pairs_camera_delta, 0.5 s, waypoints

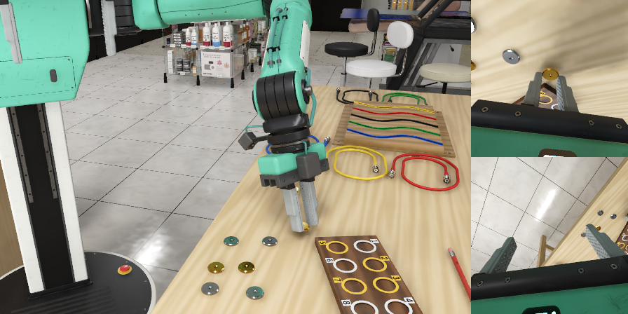R -231 -146 623, 0 92 40, 91 -16 37, 110. L 114 105 758, 20 97 13, 79 -24 56, 24. Camera 423, 0 -92 -40

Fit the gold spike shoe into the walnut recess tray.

R: position x=+0 y=+0 z=+0 rotation rx=+0.0 ry=+0.0 rz=-0.1 | L: position x=+45 y=-2 z=-77 rotation rx=+0.1 ry=+0.1 rz=+0.0 grip=-24
